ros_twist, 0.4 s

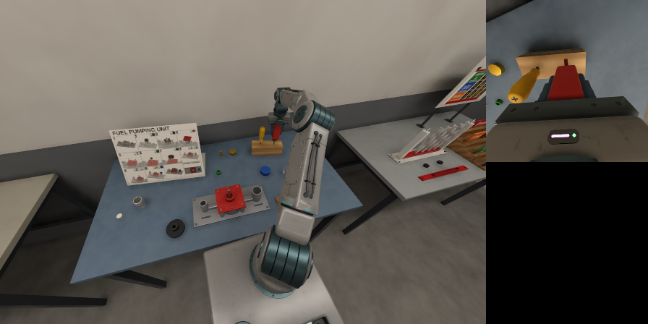R 668 -281 159, 0 0 -100, -27 -96 0, 42. Base. Camera -1 127 758, 63 -19 -75, -29 -96 0

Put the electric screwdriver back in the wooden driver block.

twist: {linear: {x: 0.001, y: -0.001, z: -0.003}, angular: {x: 0.00, y: 0.00, z: 0.00}}
gripper: {position: 0.066}
cmd_vel: {linear: {x: 0.000, y: 0.000}, angular: {z: 0.000}}
